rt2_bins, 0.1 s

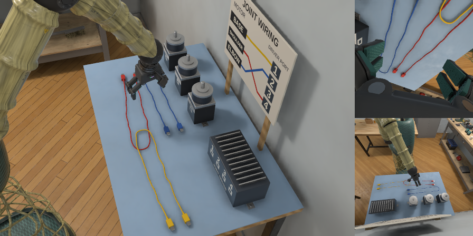R 705 -163 152, 8 26 -96, -98 20 -2, 112. Camera 103 -985 1113, 46 49 -74, 74 -67 1

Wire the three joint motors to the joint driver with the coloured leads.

0 127 116 127 121 131 122 0
